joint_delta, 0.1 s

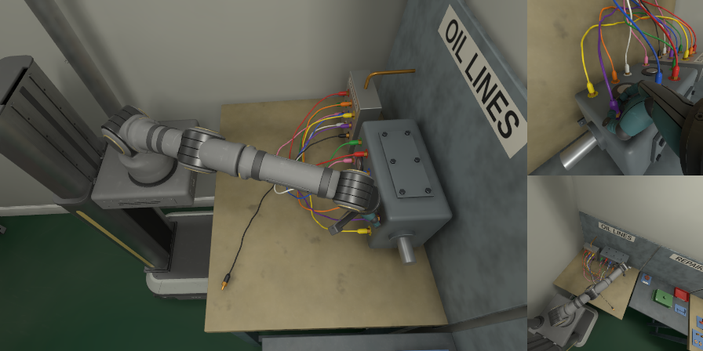R joints 35 68 35 29 -8 67 -135, 659 -228 135, 58 -37 -73, -3 88 -47, 0, tips 18 31 88, 16 51 92, 5 38 53. Torso joints 570. Base. Camera 431 -516 810, -5 54 -84, 100 -1 -7

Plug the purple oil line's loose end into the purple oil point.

R491510499475500506500499t499513493i502483490m500500500 B500500500
